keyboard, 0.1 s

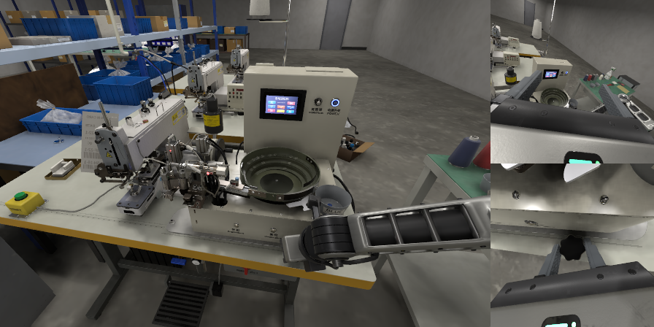R 127 475 321, -6 88 47, 99 0 14, 44. L -160 -63 231, 70 7 71, 71 -10 -69, 110. Camera 1263, 0 56 83, 100 0 0

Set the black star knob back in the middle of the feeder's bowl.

R> r19 x10
